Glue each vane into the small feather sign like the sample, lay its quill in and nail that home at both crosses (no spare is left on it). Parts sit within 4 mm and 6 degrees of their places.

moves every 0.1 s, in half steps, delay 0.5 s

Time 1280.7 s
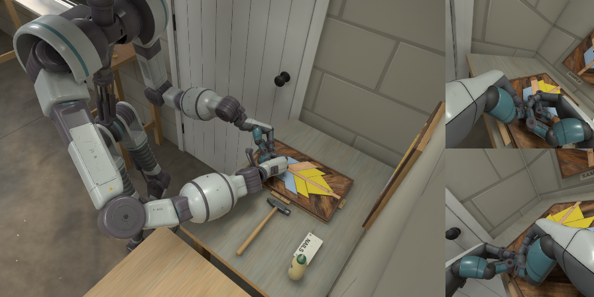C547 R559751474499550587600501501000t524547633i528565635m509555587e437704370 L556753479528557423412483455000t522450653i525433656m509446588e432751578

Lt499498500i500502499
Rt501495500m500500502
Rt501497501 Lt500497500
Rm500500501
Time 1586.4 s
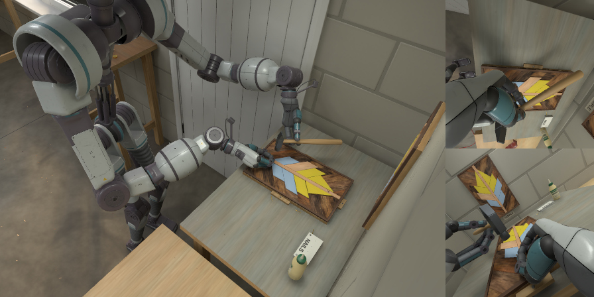C547 R560754474588540527532493406000t524551633i528565636m509555581e407750426 L580728476505516401504401485006t521454652i533427654m508428654e494726594

L500500506
hold
hold
hold
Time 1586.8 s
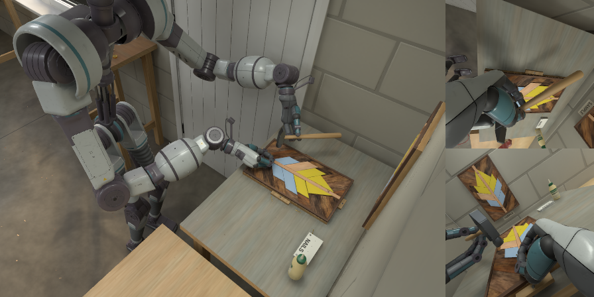C547 R560754474588540526532493405000t524551633i528565636m509555581e407750427 L581728482510513401504401488006t521454652i533427654m508428654e490727598

L497520503501500502500
L494538508501500504500
L492542507
L493530504501500502500
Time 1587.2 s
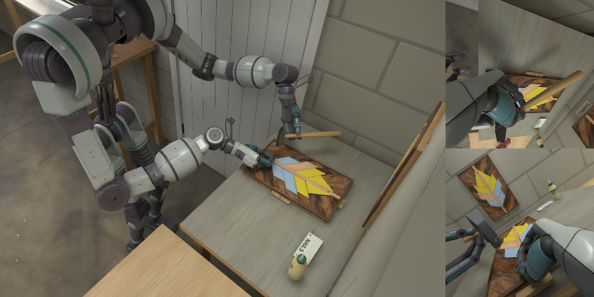C547 R560754474588540526532493405000t524551633i528565636m509555581e407750427 L581728483511512401505401489006t521454652i533427654m508428654e489727598

L494524500501500502500
L496516499
L495514497
L495512497
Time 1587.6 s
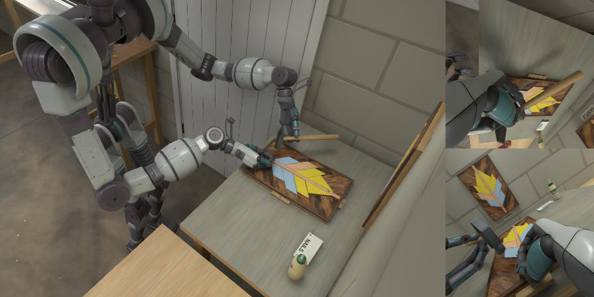C547 R560754474588540526532493405000t525551633i528565636m509555581e407750427 L580735484511512401506401488006t521454652i533427654m508428654e486728599

hold
L500502500
L500500500
hold
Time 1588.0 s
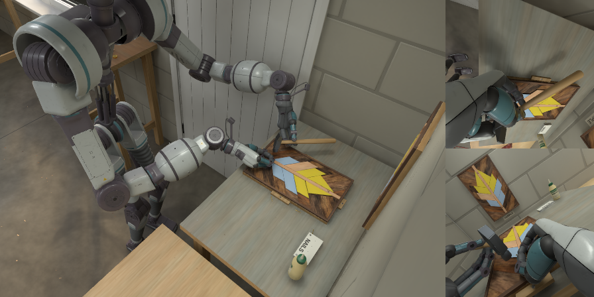C547 R560754474588540526532493405000t524551633i528565636m509555581e407750427 L579739484511513401507401488006t521454652i533427654m508428654e485730599

hold
R500500500 L498498499t502468485i498517493
L497500497
L496500495
L494500495
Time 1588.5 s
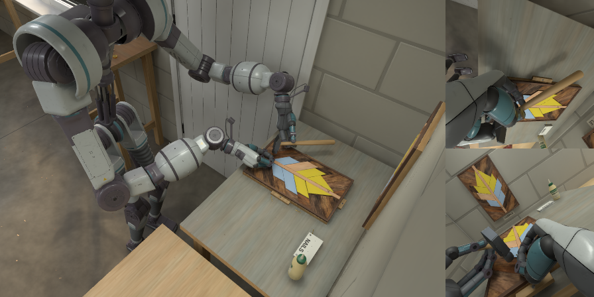C547 R560754474588540526532493405000t524551633i528565636m509555581e407750427 L579740483511513401507401488006t521454652i533427654m508428654e484730598

hold
L497498497
hold
L498500499
R500500500 L498500499
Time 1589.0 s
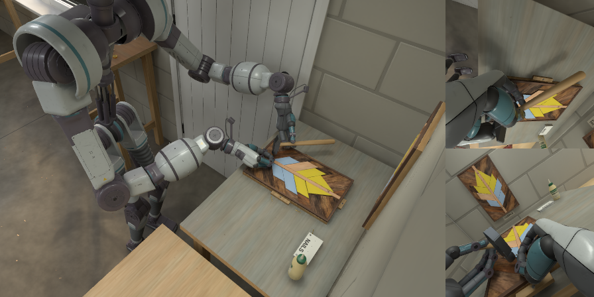C547 R560754474588540526532493405000t524551633i528565636m509555581e407750427 L578740483511513401507401488006t520454652i533427654m508427654e484730598

hold
hold
hold
L501496502
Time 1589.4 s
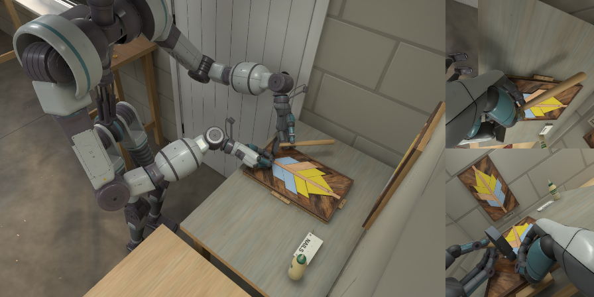C547 R560754474588540526532493405000t524551633i528565636m509555581e407750427 L578740482511513401507401488006t520454652i533428654m508427654e484730598

L501490502
L501484502
R500502500 L500478500
Rt500501499i500498498m500500501 L497476497
R500504500m500500503 L494476493
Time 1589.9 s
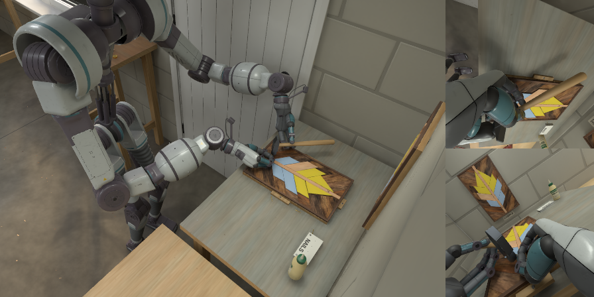C547 R560754474588540526532492405000t524551633i528565636m509555581e407750427 L578740482511513401507401488006t520454652i533428654m508427654e484730598

L496486493
hold
Rt500502500i501497499
Rt500502499 L501498502
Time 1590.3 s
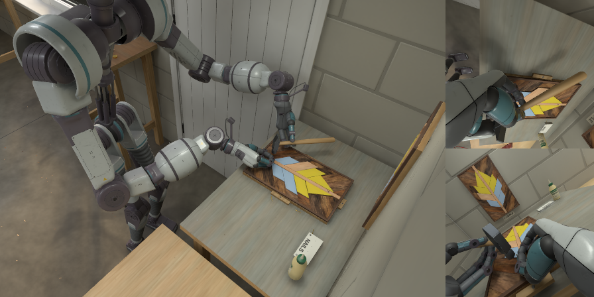C547 R560754474588540526532492405000t524551633i528565636m509555581e407750427 L578736482511513401507401488006t520454652i533428654m508427654e485729598

Rt500503499i501496498m500500499
Rm500500498
L500506500
Rm500500498 L500516500
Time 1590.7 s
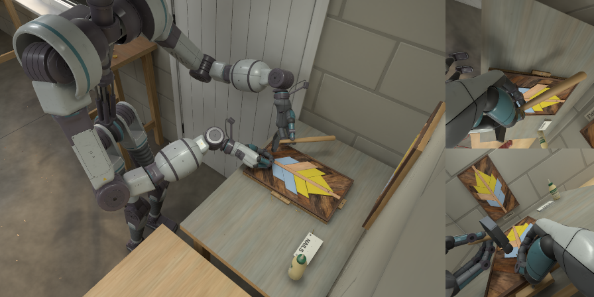C547 R560754474588540526532493405000t525551632i528565635m509555584e407750427 L577734481511513401507401488006t520454652i533428654m508427654e486729598

L500522500t504468486
L500516500
L500512500
L500508500
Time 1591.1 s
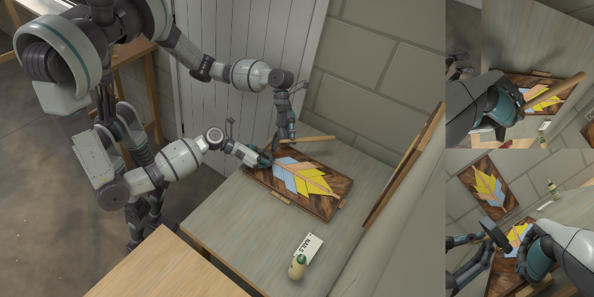C547 R560754474588540527532493405000t525551633i528565635m509555582e407750427 L577734481511513401507401488006t520454652i533428654m508427654e485729598

L500506500
L500504500
L500504500
hold
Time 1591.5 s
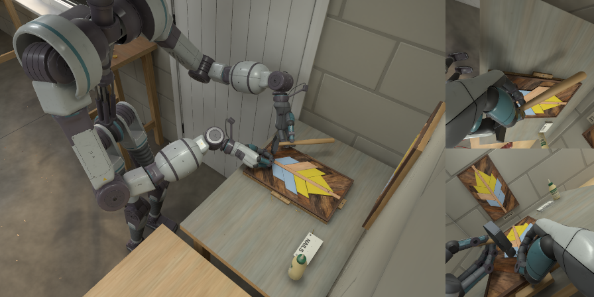C547 R560754474588540527532493405000t525551633i528565635m509555581e407750427 L577738481511513401507401488006t520454652i533428654m508427654e484730598

hold
L500500500
hold
L500464500
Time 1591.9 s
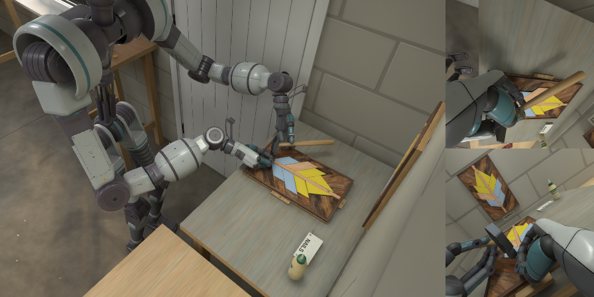C547 R560754474588540527532493405000t525551633i528565635m509555581e407750427 L577739481511513401507401488006t521454652i533427654m508428654e484731598

L500398500
L502382499
L500434500
Rt500502499i500497498 L500528500
L502614499
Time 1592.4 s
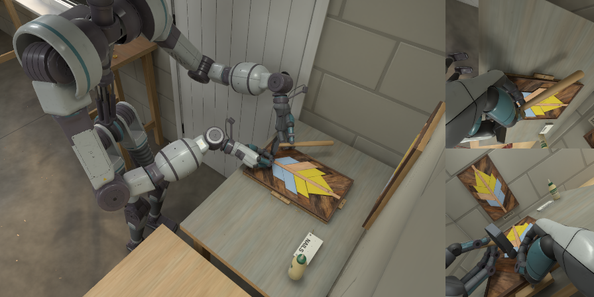C547 R560754474588540527532493405000t525551633i528565635m509555581e407750427 L577737481511513401508401488006t520454652i533428654m508427654e484730598

Rt500503499 L500628500
L499570502
L501498502
L498460499
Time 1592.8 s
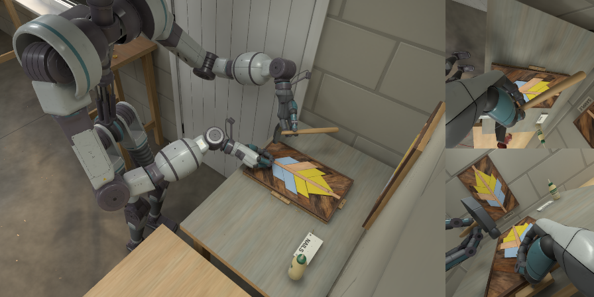C547 R560754474588540526532493405000t525551633i528565635m509555581e407750427 L577725481511513402507401487006t520454652i533428654m508427654e489727598

L499452498
L502470499
hold
hold
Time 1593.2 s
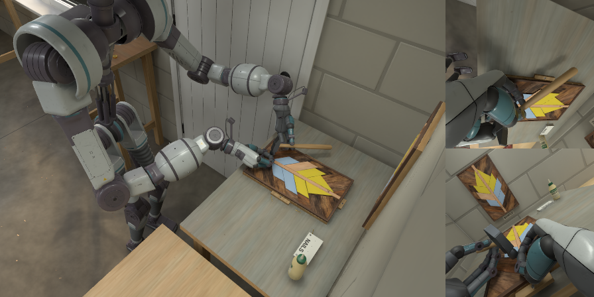C547 R560754474588540526532493405000t525551633i528565635m509555581e407750427 L577741481511512401508401489006t522454652i533427654m508429654e483731598

hold
L502402501
L503320503
L503352503
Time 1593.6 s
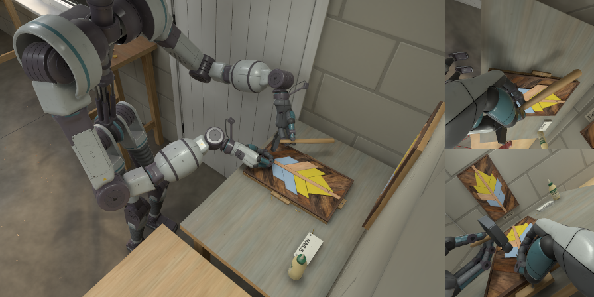C547 R560754474588540526532493405000t525551633i528565636m509555581e407750427 L577735481511513401507401488006t521454652i533427654m508428654e485730598

Rt500502499 L498474501
Rm500500501 L501626498
L504730499
L499694502
hold
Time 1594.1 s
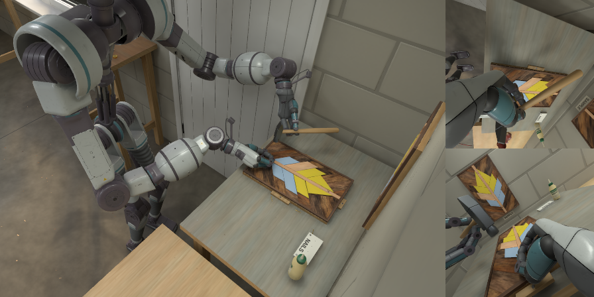C547 R560754474588540526532492405000t525551633i528565636m509555581e407749427 L578711482512513401506401488006t521454652i533427654m508428654e495723598

Rm500501499 L498472501t499468486i497520492m500513494
L498436499
L500442500
Li497517493m498516492
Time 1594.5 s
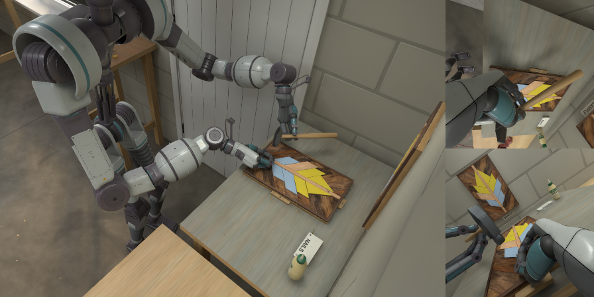C547 R560754474588540526532493405000t525551633i528565636m509555582e407750427 L577741481510513401508401488006t522454652i534426654m508429654e483732597

hold
hold
R501500502
R501498502
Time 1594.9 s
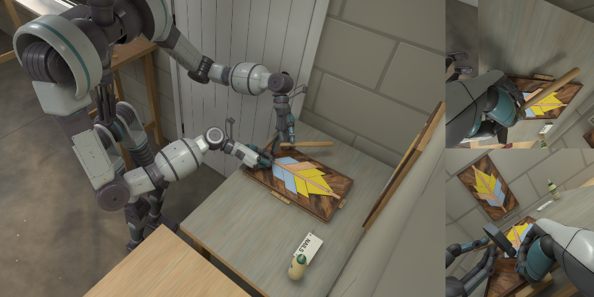C547 R560754474588540526532493405000t525551633i528565635m509556581e407750427 L577735481511512401507401488006t521454652i534427654m510428655e485730598

R502496501
R502496501
R501496502
Rt500501500i501498499m500499502 L500498500
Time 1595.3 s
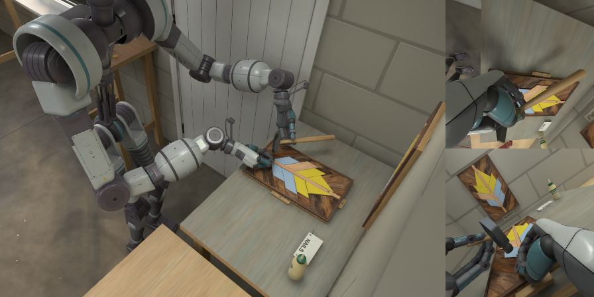C547 R560754474588540526532493405000t525551633i528565635m509556581e407750427 L577735482511513401507401488006t521454652i534427654m508427655e485730598

Rm500499503
hold
Rt500501499m500500502
R499500498 L499500502
R497500497m500500501 L497500505
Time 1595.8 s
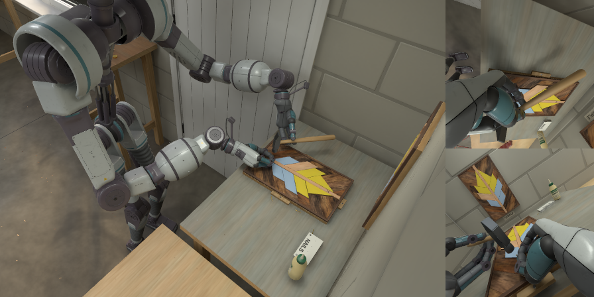C547 R560754474588540526532492405000t525551633i528565635m509556581e407750427 L577735482511513401507401488006t521454652i534427654m508427655e485730598

R497504497 L497500505
R498506499i500498499 L497500505
R500506500e503500495 Lm499517491
R500506500e503498495
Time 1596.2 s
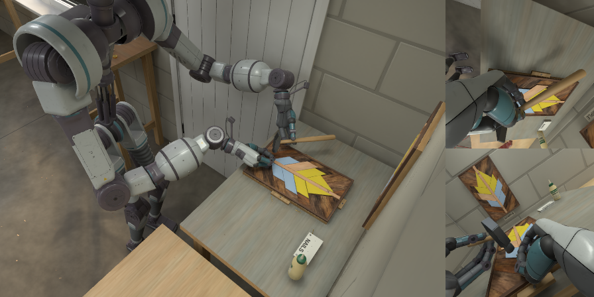C547 R560754474588540526532492405000t525551633i528565636m509555584e407750427 L577734482511513401507401488006t521454652i534427654m508427655e485730598

hold
L500498500
hold
Rt499502499i500497498m500500499
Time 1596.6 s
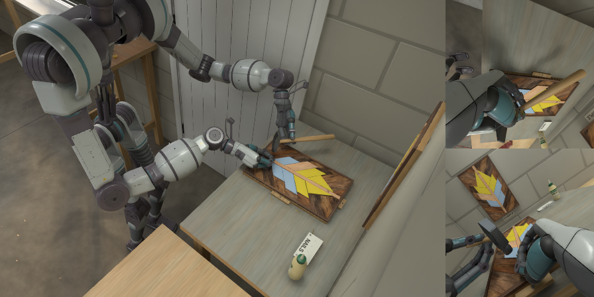C547 R560754474588539526532492405000t525550633i528565635m509555585e407750426 L577735483511513401507401488006t521454652i534427654m509428655e485730599

Rt499503499m500500498 L501496502
Rt500503499m500500497 L505480503501500502500
L514462504
L522446504501500502500
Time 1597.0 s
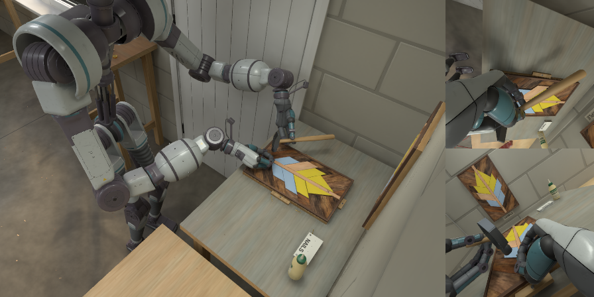C547 R560754474588540526532493405000t525550633i528565635m509555585e407749426 L577735483511513401507401488006t521454652i534427654m509428654e485729599

L525442501502500501500
Rm500501499 L523450499502500501500
L516464497
L508482500501500502500
L504492501
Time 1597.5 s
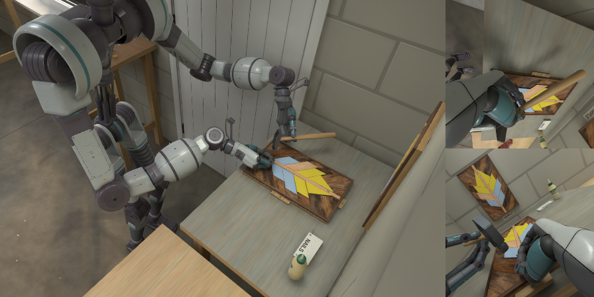C547 R560754474588540526532493405000t525551633i528565635m509555582e407749426 L579729483511513401508401488006t521454652i534427654m509427654e489727599

hold
L500498500
hold
L499500498
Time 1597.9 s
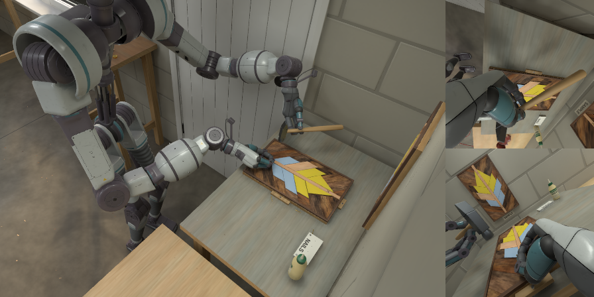C547 R560754474588540526532493405000t525551633i528565635m509556581e407749426 L583720483511515402509401486006t521454652i534427654m509428654e495724597

L498500494500502500500
L498498488502504499500
L497498482504506501500
L495500476504508501500
L493500471504508501500
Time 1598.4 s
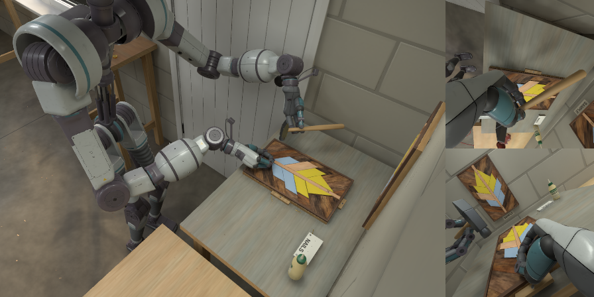C547 R560754474588540526532493405000t525551633i528565635m509556581e407749426 L583720483511515402510401486006t521454652i534427654m509428654e495724597

L492498467506510500500t503469486
L489498462509512502500
L489496457509516502500
L486498452511518501500
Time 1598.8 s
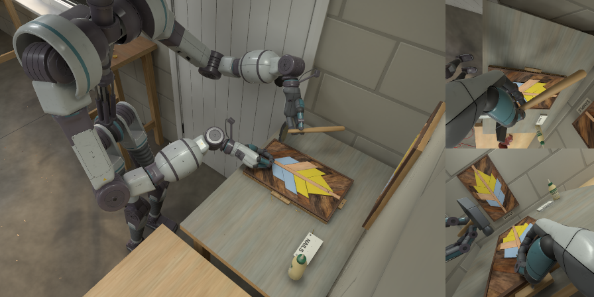C547 R560754474588540526532493405000t525551633i528565635m509556581e407749426 L582720480507517402509402483006t521454652i534427654m509427654e498723595

L485496450513518500500
L482496447513520500500e544478460
L481496443514522498500e545474455
L478498442516524497500e545472447
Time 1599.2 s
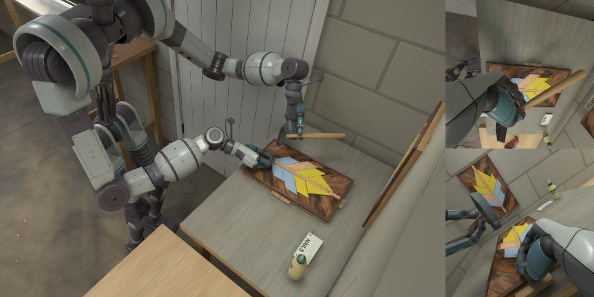C547 R560754474588540526532493405000t525551633i528565635m509556581e407749426 L580720472498523403508403477006t521454652i534427654m509428654e504721589

L478494440518528497500e547468440
L475496438520530496500e548466436
L473496437519532494500e547464432
L473496437521534492500e545458428
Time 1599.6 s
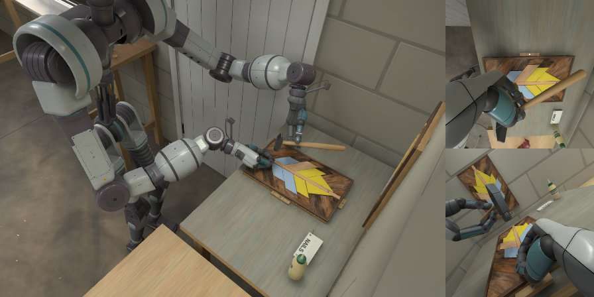C547 R560754474588540526532493405000t525551633i528565635m509556581e407750426 L575720460483532407504406467006t521454652i534427654m509428654e513717580

L471496438522538491500e544454422
L469494436524542489500e540450417
L466496435525544484500e538446416
L464498436525548480500e533444415
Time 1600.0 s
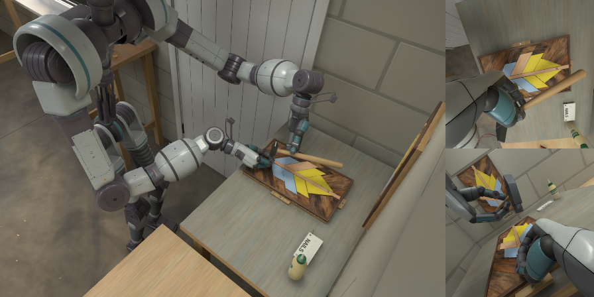C547 R560754474588540526532493405000t525551633i528565635m509556581e407750426 L569720448465545418492411455006t521454652i534427654m509428654e523710566

L463500438526552476500e529440416
L460500437524558470500e525438417
L458498437521564467500e520440421
L459502439520570461500e514446429
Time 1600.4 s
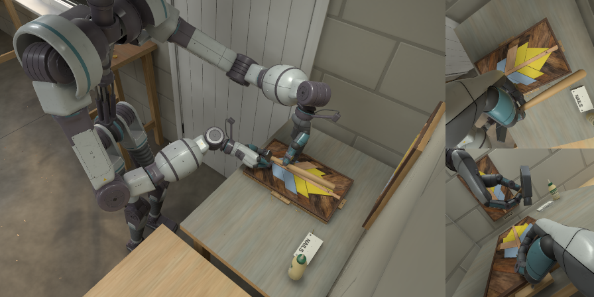C547 R560754474588540526532493405000t525551633i528565635m509556581e407750426 L562720435447561441470421446006t521454652i534427654m509428654e532699549

L460504443514572456500e510450443
L462506449508572456500e508456464
L465508454501572456500e510464485
L472512460495572456500e512472505
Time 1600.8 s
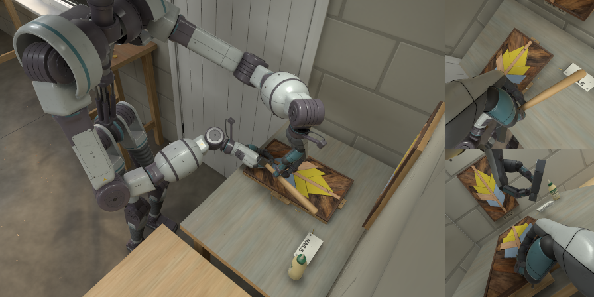C547 R560754474588540526532493405000t525551633i528565635m509556581e407750426 L553721423444580478433441455006t521454652i534428654m509428654e537686531

L478512469491566461500e515478523
L487510479488556468500e515482535
L494508487486544475500e514486540
L500506492486536481500e512488540
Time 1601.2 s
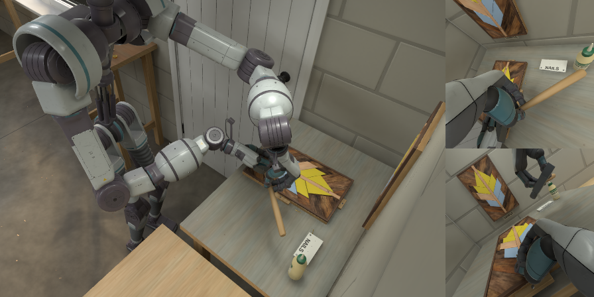C547 R560754474588540526532493405000t525551633i528565635m509556581e407749426 L546724413471595509404471497006t521454652i534428654m509428654e540676522

L503506495488528487500e509490539
L503504497489522491500
L504502499490518495500e507492529
L506502500493514496500
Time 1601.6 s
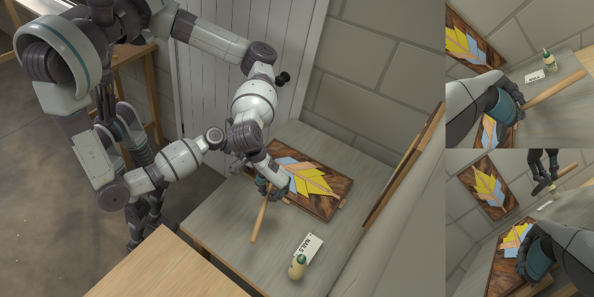C547 R560754474588540526532493405000t525551633i528565635m509556581e407750426 L544727407501600510408497540006t521454652i534428654m509428654e542672527

L506500500494510495500
Le503496510
L502498499498502499500
L502496499
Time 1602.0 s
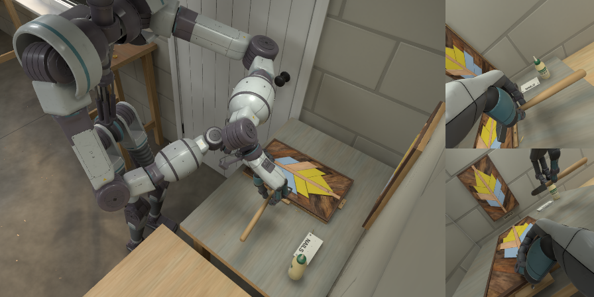C547 R560754474588540526532493405000t525551633i528565635m509556581e407749426 L545728406511599502417508556006t521454652i534428654m509428654e544670533

hold
hold
L500520500
L500542500
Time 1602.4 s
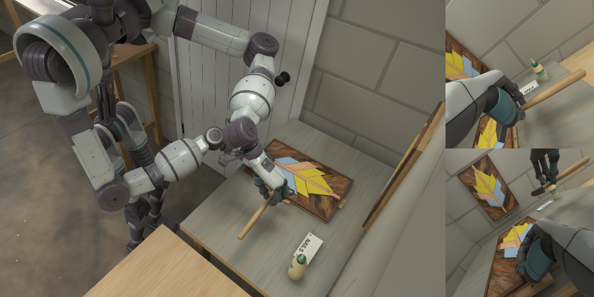C547 R560754474588540526532493405000t525551633i528565635m509556581e407749426 L546728406513599498420511559006t521454652i534428654m509428654e545669536

L500566500e491530498
L502574499e489532497
L500580500e487536498
L500572500e487536498
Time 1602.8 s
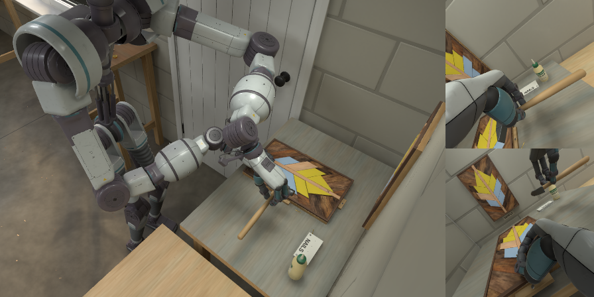C547 R560754474588540526532493405000t525551633i528565635m509556581e407749426 L546729406513599498420512559006t521454652i534428654m509428654e544670536

L498556501e489528497
L498540501e491520498
L500524500
L501520502
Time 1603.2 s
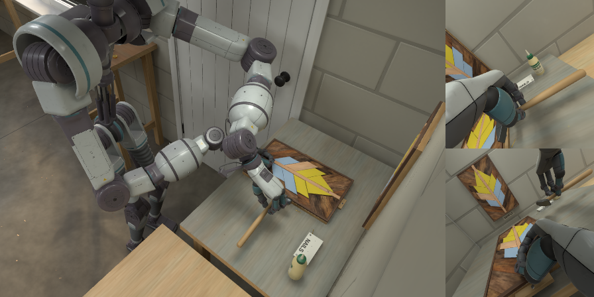C547 R560754474588540526532493405000t525551633i528565635m509556581e407750426 L546745406513599498420511559006t521454652i534428654m509428654e542677536

L500516500
L500512500
L500506500
hold
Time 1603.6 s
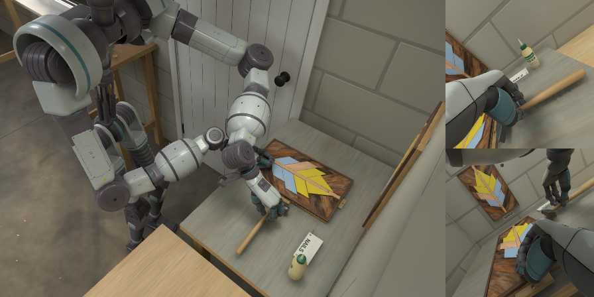C547 R560754474588540526532493405000t525551633i528565635m509556581e407750426 L546755406513599498420511559006t521454652i534428654m509428654e540682535

hold
Lt504469486m499518490
L500502500t503476490i498513495m499514493
Lt501492498i499504499m499505498
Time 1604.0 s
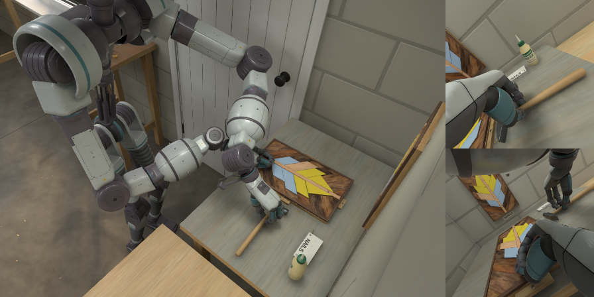C547 R560754474588540526532493405000t525551633i528565635m509556581e407750426 L546757406513599498420512559006t521454652i534428654m509428654e539684535

Lt499500500i500499500m499500500
Lm500499500
Lt500500499i500499500m500499500
Lt500501500m500499500
Lt500503500i500498500m500497500
Lt500509500i500493499m500493499
Lt500513501i500488500m500491500
Lt501514501i500492500m500494500
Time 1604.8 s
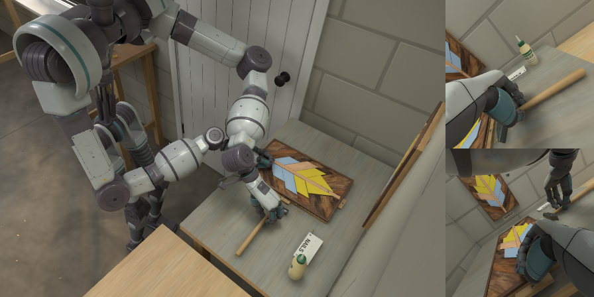C547 R560754474588540526532493405000t525551633i528565635m509556581e407749426 L546757406513599498420512559010t521456652i534425654m509426655e539684535

Lt501512501i500498501
Lt501510501
L501502502t501508501i500502500
L501488502
L500470500t500505501
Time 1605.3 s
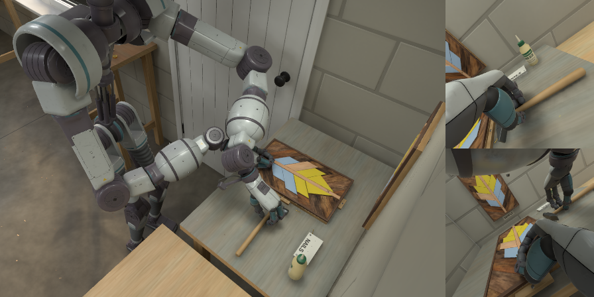C547 R560754474588540526532493405000t525551633i528565635m509556581e407750426 L546757406513599498420512559026t521463652i534416654m509418654e539684535

L502454499t500498501e510474499
L502448499t500494500e513468500
L500434500e515464500
L499422498e515462500
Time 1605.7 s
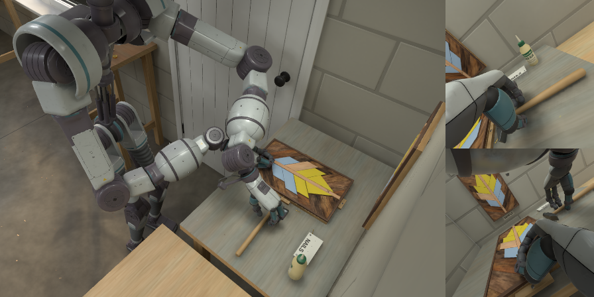C547 R560754474588540526532493405000t525551633i528565635m509556581e407750426 L546757406513599498420511559034t522471653i534417654m509417654e539683535

L502426499e513464500
L500446500t499499500e508472500
L500474500
L502490499
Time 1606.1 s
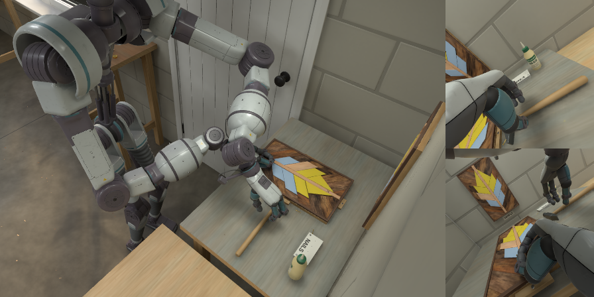C547 R560754474588540526532493405000t525551633i528565635m509556581e407750426 L546747406513599498420512559033t522470654i534417654m509417654e542677536

hold
hold
L500524500
L500550500
